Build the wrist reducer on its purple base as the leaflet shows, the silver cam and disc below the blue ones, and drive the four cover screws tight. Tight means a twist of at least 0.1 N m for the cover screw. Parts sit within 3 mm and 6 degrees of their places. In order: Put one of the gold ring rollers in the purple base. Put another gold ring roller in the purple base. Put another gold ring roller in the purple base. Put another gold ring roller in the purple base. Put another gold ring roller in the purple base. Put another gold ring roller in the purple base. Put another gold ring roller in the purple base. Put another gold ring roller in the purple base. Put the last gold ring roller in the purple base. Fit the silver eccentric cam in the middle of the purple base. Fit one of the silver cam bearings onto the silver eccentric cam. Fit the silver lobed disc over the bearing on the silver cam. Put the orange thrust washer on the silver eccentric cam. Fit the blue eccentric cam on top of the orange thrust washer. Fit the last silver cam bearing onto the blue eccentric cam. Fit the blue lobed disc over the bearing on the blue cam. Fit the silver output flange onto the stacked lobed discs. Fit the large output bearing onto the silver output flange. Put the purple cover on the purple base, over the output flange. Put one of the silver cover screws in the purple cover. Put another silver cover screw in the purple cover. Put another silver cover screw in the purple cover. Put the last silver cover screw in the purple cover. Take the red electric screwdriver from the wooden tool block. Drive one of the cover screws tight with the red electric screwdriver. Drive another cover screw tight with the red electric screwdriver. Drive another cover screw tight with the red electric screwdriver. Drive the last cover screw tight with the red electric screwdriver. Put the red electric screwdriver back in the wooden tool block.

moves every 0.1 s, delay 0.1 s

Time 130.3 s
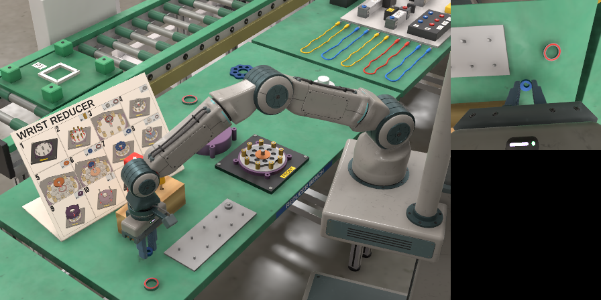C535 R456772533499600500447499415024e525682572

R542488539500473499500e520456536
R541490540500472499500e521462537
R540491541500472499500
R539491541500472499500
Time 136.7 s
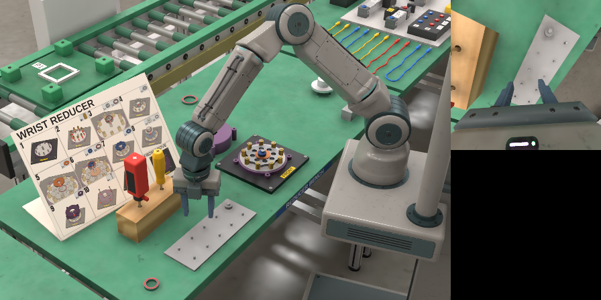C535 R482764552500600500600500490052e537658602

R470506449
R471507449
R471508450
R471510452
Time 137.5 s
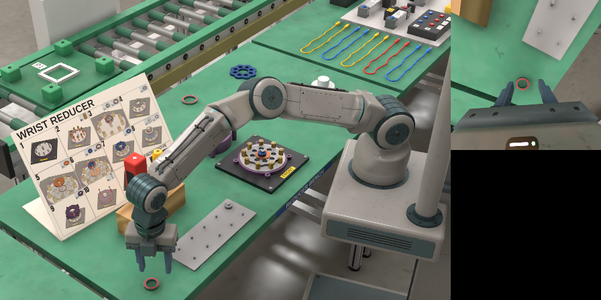C535 R460771512501600500600499490052e522691571

hold
hold
hold
hold
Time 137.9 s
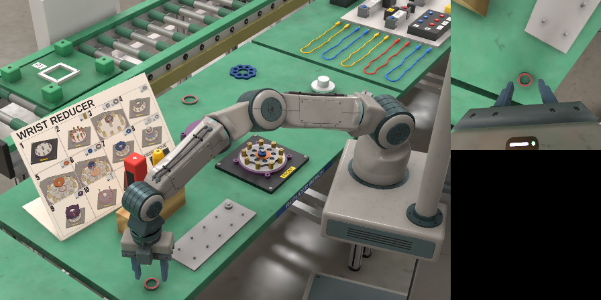C535 R458772510500600500600500490052e521694568

R499503501
R498507501
R498511501
R499514501
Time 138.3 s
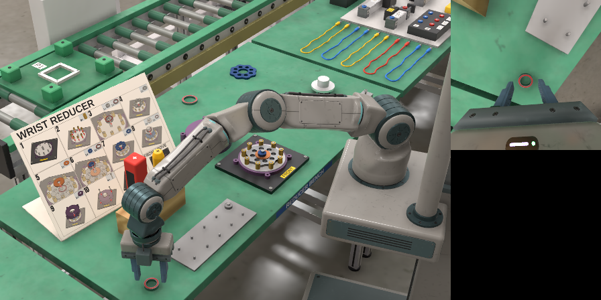C535 R458774510500600500599500490052e521695568

R500513501
R500509501
R500504500
hold
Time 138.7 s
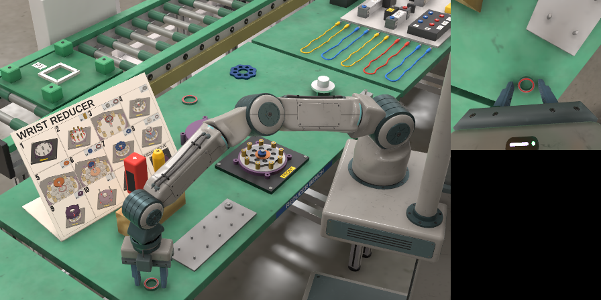C535 R458779510500600500600500490052e520697568

hold
R500500500500500500460
R500500501500500500460
R500500501500500500460
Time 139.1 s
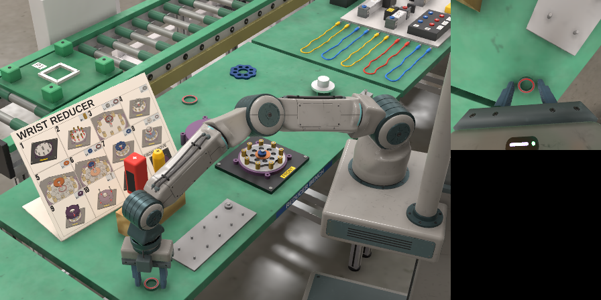C535 R458779510500600500599500490036e520698568

R500500500500500500490
R500500500500500500490
R501500500500500500490
hold
hold
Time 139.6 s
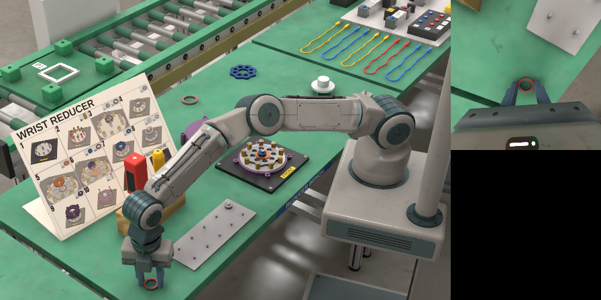C535 R458779510500600500599500490035e520698568

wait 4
R501493503
R504486508
R513481522
R522483537e506456539
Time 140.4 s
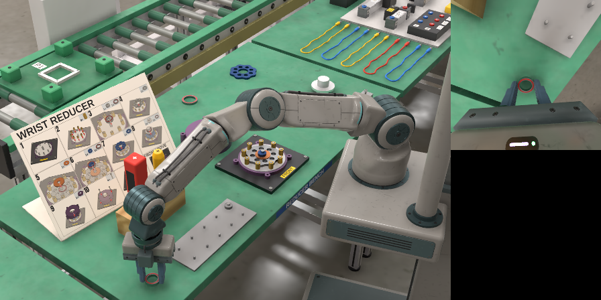C535 R459776512500600500599500490035e521694569

R528484547
R529486550500501499500
R530488550
R530490550
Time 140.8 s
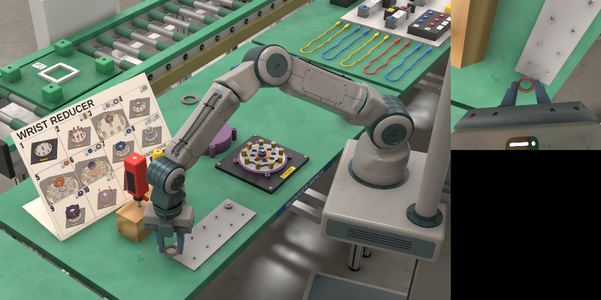C535 R470770532499600500599501489035e525675586

R530491550
R530491550
R531492550500501499500
R531492551
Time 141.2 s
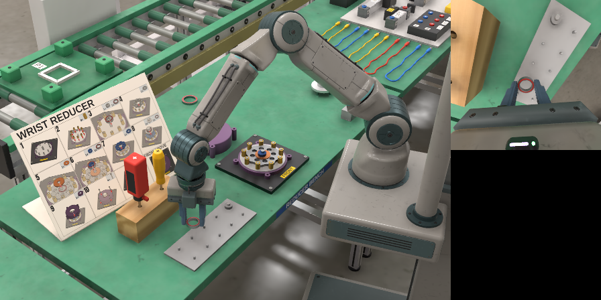C535 R482766552500600500599500489035e535660601

R530493551
R529494550
R530494550500501500500e531479526
R530494550e533481524
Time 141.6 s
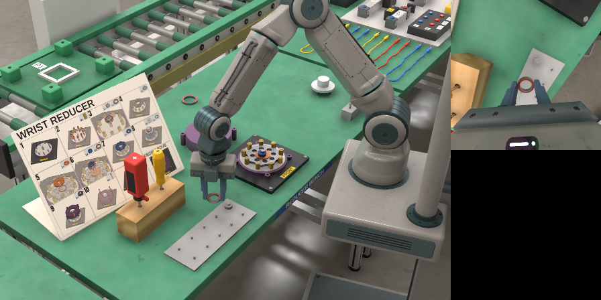C535 R494764573500600500599500488035e547650612

R530495551
R530496550
R530497550500501499500
R530498550
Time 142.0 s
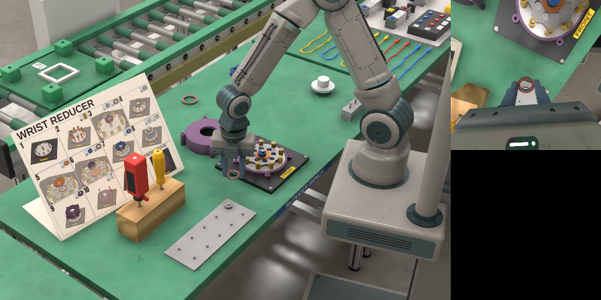C535 R507762595499600500599500487035e562642621

R529499551
R529499550
R529501549
R527504545500501500500
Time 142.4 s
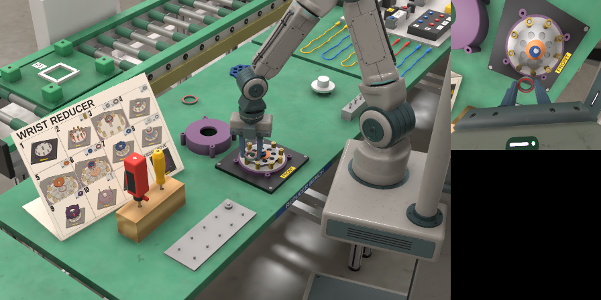C535 R519761616500600500599500486035e575637626

R520507533
R511509519
R504507508
hold
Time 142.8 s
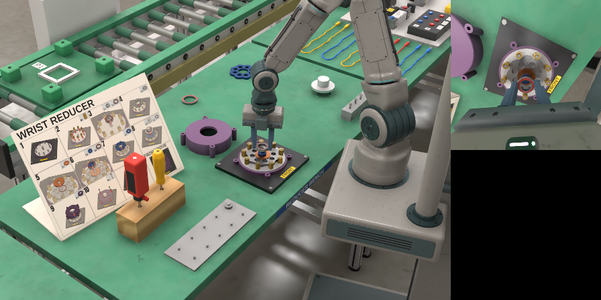C535 R526764628500600499599500486035e580636629

R501500500
hold
hold
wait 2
R500502501497500501500
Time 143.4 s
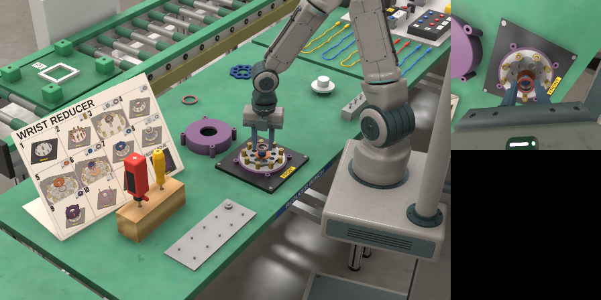C535 R526765628500600500599500486035e580637629

R500504502494500501500
R500506502492500501500
R499507502492500501500
R499507501494500501500
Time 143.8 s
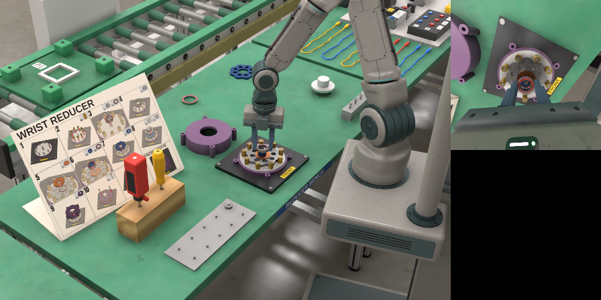C535 R526766628499600493599500486035e580638634

R499506500
hold
R500501498502500500500
R500501498507500499500
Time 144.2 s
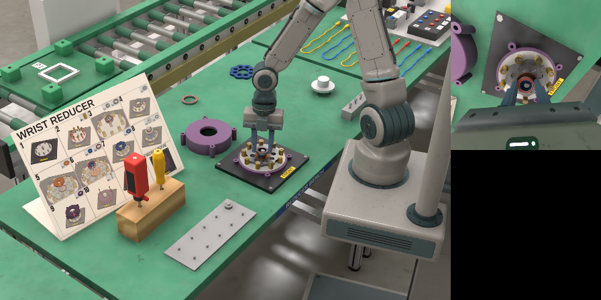C535 R526768629499599487599500486035e580640639

R500501498512500498500
R500501499510500499500
R500502500
hold
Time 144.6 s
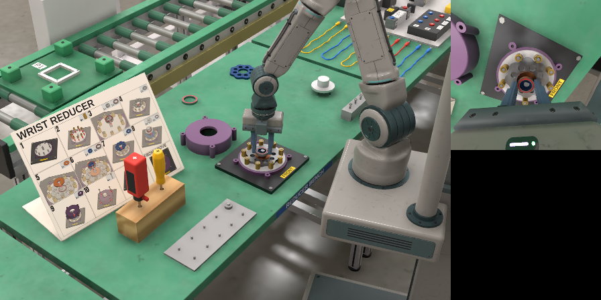C535 R526769628500600500599500486035e577638631

hold
hold
R500500500
hold
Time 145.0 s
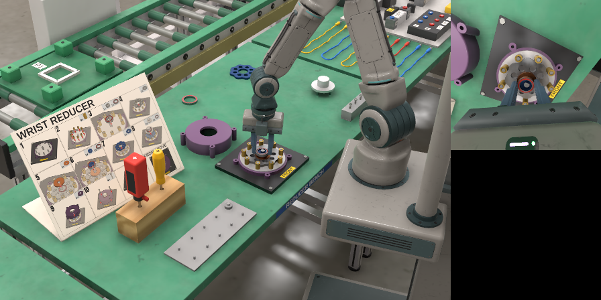C535 R526769628500600500599500486035e576638631

hold
R500501500
R501502501
R501503501
R501503500
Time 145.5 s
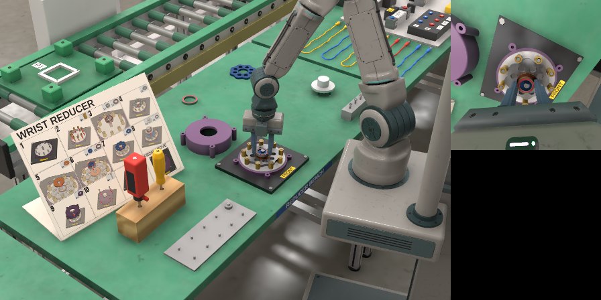C535 R526770628500600500599500486035e576639631

hold
R501500500500500500510
hold
R500500501
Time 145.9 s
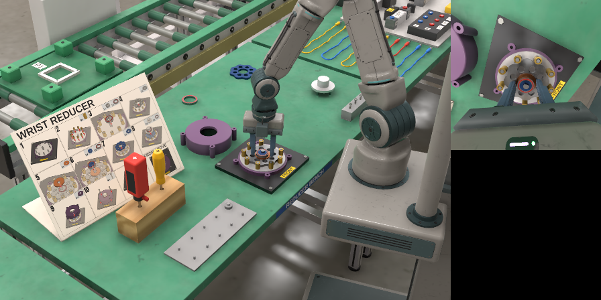C535 R526770628500600500599500486045e576639632

hold
hold
R500498500
R500495500
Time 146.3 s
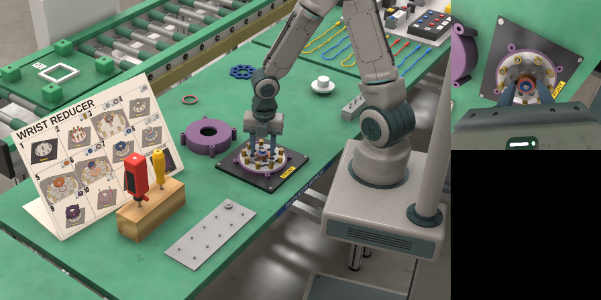C535 R526770629500600500599500486045e576639632

R500492500
R500491500
R500492500
R500494500
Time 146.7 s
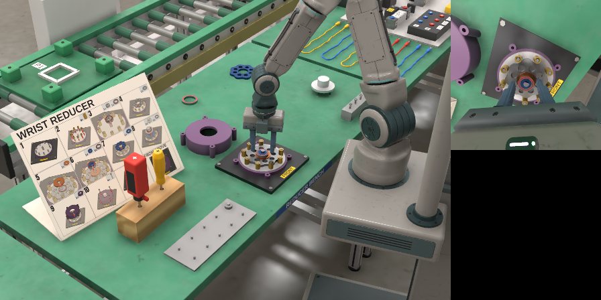C535 R526767629500600500599500486045e578638630

R500496500
hold
R500500500
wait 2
R500495500e499495501
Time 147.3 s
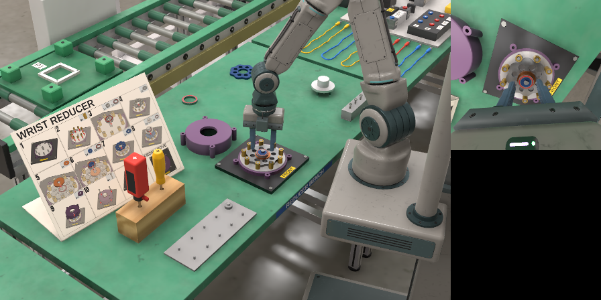C535 R526766629500600500599500486045e579637630

R500487500e499487501
R500479500e500479500
R500474500e502476498
R500472500e504475497
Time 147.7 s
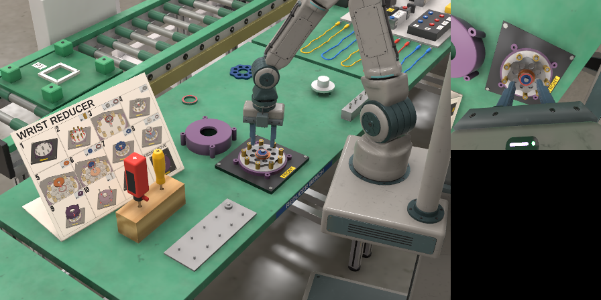C535 R526761629500600500599500486045e579632630

R500475500e502477498
R500480500e499479501
R500487500e495483504
Re495491503
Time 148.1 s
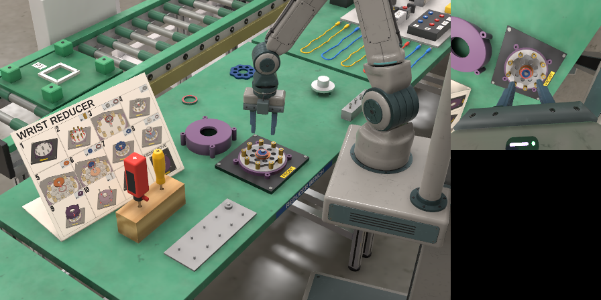C535 R526750628500600500599500486045e580622629

hold
hold
hold
hold
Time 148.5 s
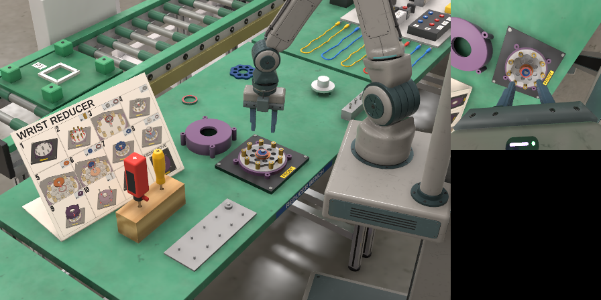C535 R526749628500600500599500486045e579620630

B500500497
B502500487
B504500470
R500500501 B507500452
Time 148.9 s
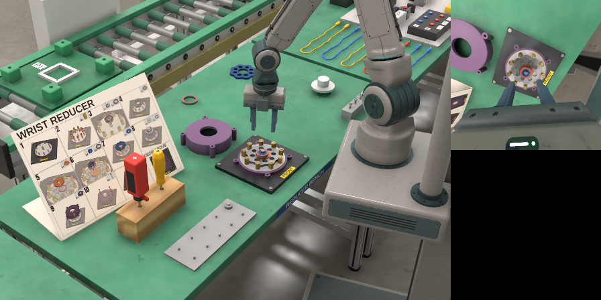C535 R526749629500600500599500485045e579620630

B508500438
R501500501 B510499431
B510499429
R500500501 B509499432
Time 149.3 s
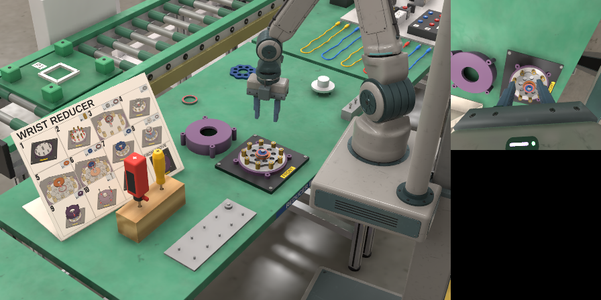C535 R530749645500600500595500469045e582620637

B508499439
B507500451
B505500467
B502500486
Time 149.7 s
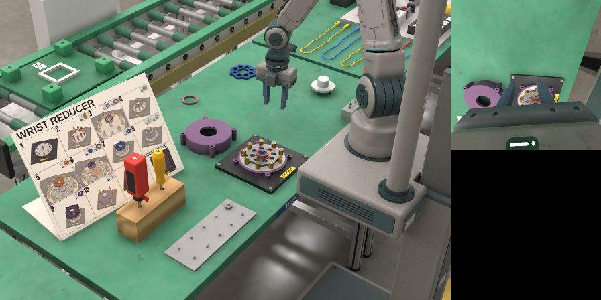C535 R537749662500600500588500453045e586620645

R500499498
hold
hold
hold
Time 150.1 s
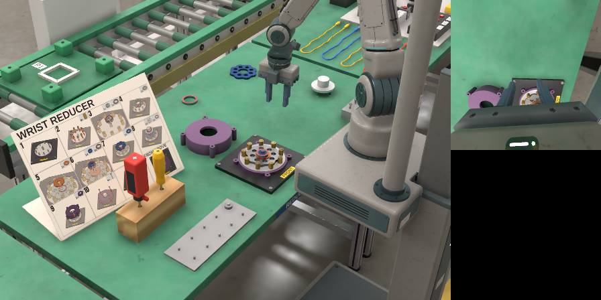C535 R538749664499600500587500450045e587620646

hold
R498499507500501500540
R496499515500503500540
R493501529500506500540
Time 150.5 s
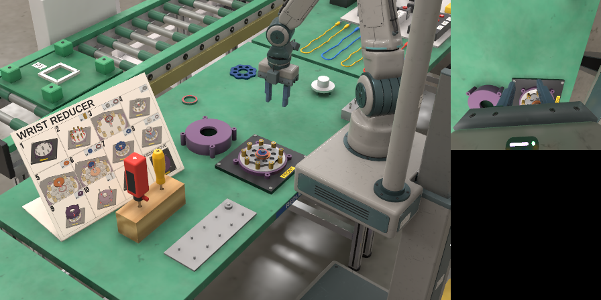C535 R537749665500600500587500450047e587620646

R490504540500509500532
R488507548500510500500
R487509551500511500500
R487509552500511500500
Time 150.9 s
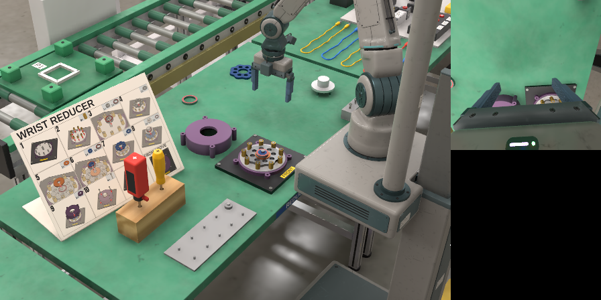C535 R533750680500600500581500441110e585625655

R487510552501511500500
R487511551501511500500
R487511551501511500500
R488511551501511500500
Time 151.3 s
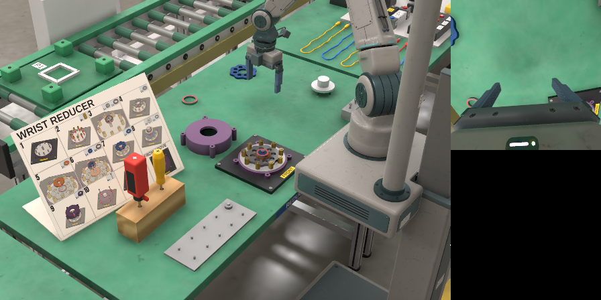C535 R528754701500600500570500429110e581634668

R488512551500511500500
R487513551500511500500
R486513551501511500500
R487513551501511500500
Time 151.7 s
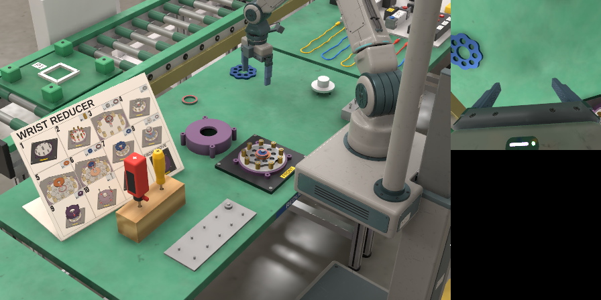C535 R523759723500600499558499418110e577647680

R487513551501511500500
R487514551501510500500
R487515550501510500500
R488516548501510500500
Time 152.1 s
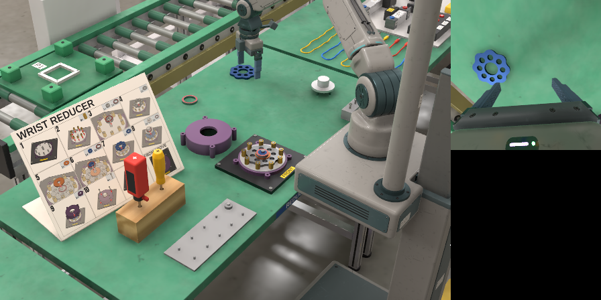C535 R517765744500600500544499410110e570663689

R489515544500510501500
R492513532501507501500
R495510520501504500500
R497505509501502500500
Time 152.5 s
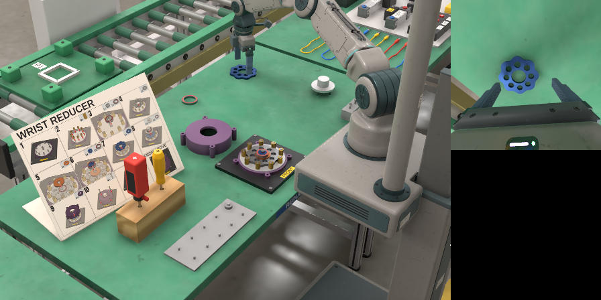C535 R513771761500600499532499405110e563684695

hold
hold
hold
hold
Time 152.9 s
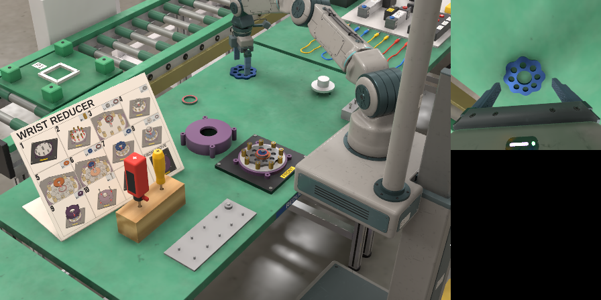C535 R512772763500600500531500405110e562689695

hold
R500503501
R499507502
R499512502
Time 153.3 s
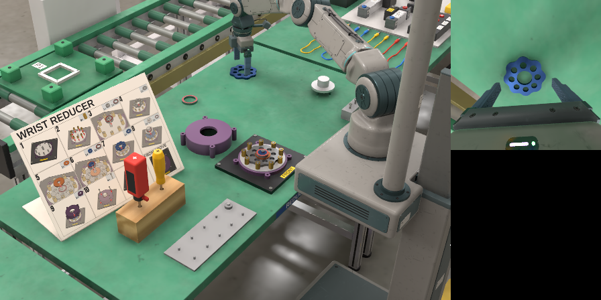C535 R512773764500600500531500405110e562689695

R499514502
R500513501
R500510500
hold
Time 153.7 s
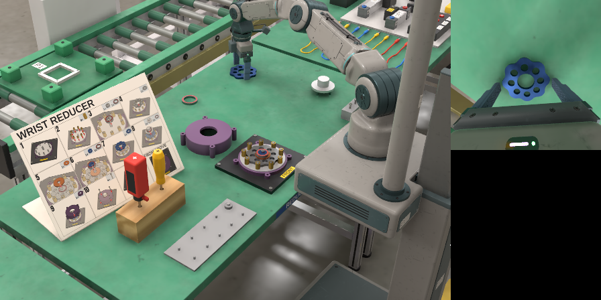C535 R512778764500600500531500405110e561694696

hold
hold
R500500500500500500460
R500500500500499500460
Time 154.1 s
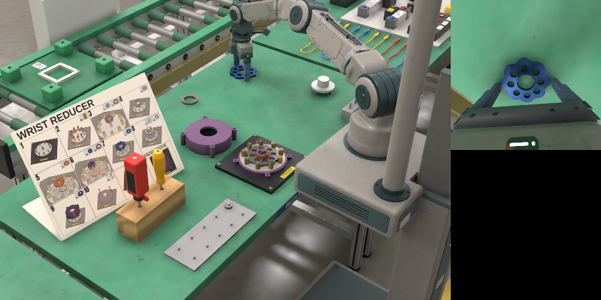C535 R512779764500600500531500405107e561694696

R500500500500499500460
R500500500500500500490
R500500500500501500490
R500500500500500500490
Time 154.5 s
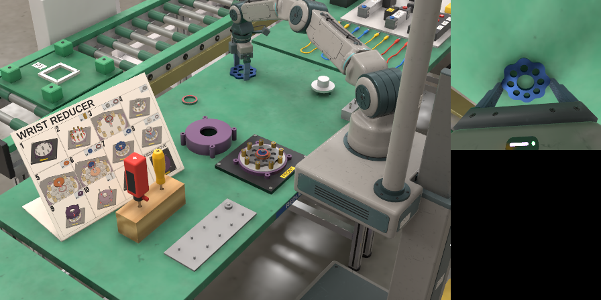C535 R512779764500600500531500405101e561694696

hold
hold
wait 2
R500494498
R501487493500499500500
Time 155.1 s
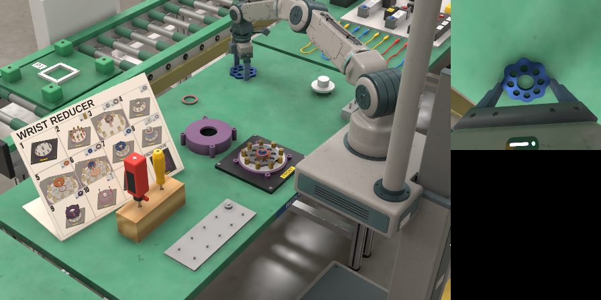C535 R512779764500600500531500405101e561694696

R502482478500497500500
R504481461500495500500
R505483450500494500500
R505485447500493500500e515448484
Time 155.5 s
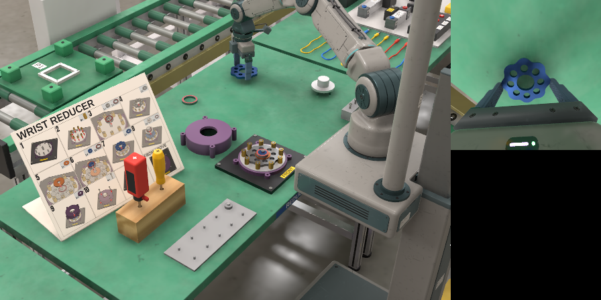C535 R513773753500600500536501407101e564679694

R505487446499493500500
R505488445499493500500
R505490445499493500500
R505491445499493499500
